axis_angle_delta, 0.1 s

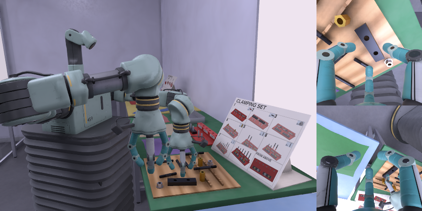R 481 -302 210, 0 0 -100, -43 90 0, 40, tips 0 -29 147, 24 14 147, -24 14 147. L 498 -34 67, 0 0 -100, 33 -94 0, 62, tips 0 39 147, 34 -19 147, -34 -19 146. Base. Camera 707 -835 486, -34 92 -20, 94 34 -3

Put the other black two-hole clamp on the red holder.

right position: 0.0 0.0 0.0; gripper: 4.0; thumb: 0.0 0.0 0.0; index: 0.0 0.0 0.0; middle: 0.0 0.0 0.0
left position: 0.0 0.0 -0.3; gripper: 6.2; thumb: 0.0 0.0 0.0; index: 0.0 0.0 0.0; middle: 0.0 0.0 0.0
base: 0.0 0.0 0.0
